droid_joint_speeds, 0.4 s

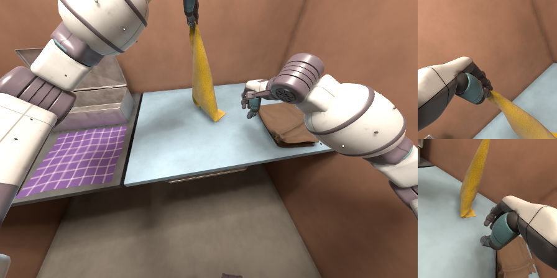R joints 79 47 -46 128 39 -88 51, 681 -133 1055, 18 3 -98, 97 17 18, 31, tips 22 32 154, 30 84 155, 6 83 154. L joints 107 32 -53 94 38 -78 43, 913 103 1296, 43 -5 -90, -90 9 -43, 0, tips 20 -55 151, 31 -67 154, 6 -66 153. Torso joints 452. Base. Head 3 49. Camera 208 4 1406, 66 3 -75, 5 -100 0

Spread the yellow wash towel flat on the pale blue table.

[0.00, 0.00, 0.00, 0.00, 0.00, 0.00, 0.00, 0.74, 0.000, 0.000, 0.000, 0.000, 0.000, 0.000, 0.000, 0.000, 0.000, 0.03, -0.12, -0.03, -0.09, 0.06, 0.07, -0.07, 1.00, 0.000, 0.000, 0.000, 0.000, 0.000, 0.000, 0.000, 0.000, 0.000, 0.001, 0.000, -0.045, 0.151, 0.00, 0.00]
